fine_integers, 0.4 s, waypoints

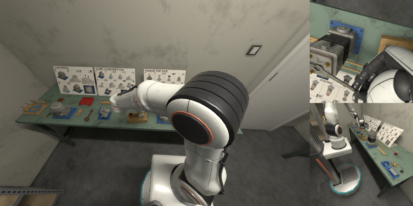R 540 229 1084, 90 -41 -14, -13 5 -99, 0, tips 22 56 175, 34 75 177, 10 76 177, -15 61 79, -31 60 72. Base. Head 3 49. Camera 18 162 1632, 65 3 -76, 5 -100 0
54024,22904,108376,-10677,16344,-14285,0,2176,5632,17538,3414,7457,17724,992,7612,17748,-1467,6108,7939,-3138,5967,7214,0,0,0,538,8635

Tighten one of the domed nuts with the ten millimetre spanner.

55638,25113,105055,-12459,14539,-12230,0,2077,8160,16519,3130,6403,17305,791,6125,16955,-1500,6155,7902,-3074,5959,7216,-8,14,5,562,8636
